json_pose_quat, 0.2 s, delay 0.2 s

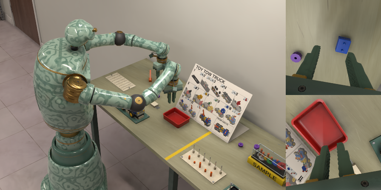R 602 -96 151, 0 -1 -100, -98 -18 0, 14. L 612 251 87, 0 -1 -100, 87 49 -1, 46. Base. Camera 192 -1751 1410, 12 80 -58, 99 -15 0
{"right": {"position": [0.602, -0.096, 0.151], "rotation": [0.002, 0.768, -0.640, 0.004], "gripper": 0.014}, "left": {"position": [0.612, 0.251, 0.087], "rotation": [0.001, 0.504, 0.863, -0.005], "gripper": 0.046}, "base": [0.000, 0.000, 0.000]}

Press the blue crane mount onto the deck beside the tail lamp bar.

{"left": {"position": [0.640, 0.264, 0.065], "rotation": [0.003, 0.508, 0.861, 0.000]}}
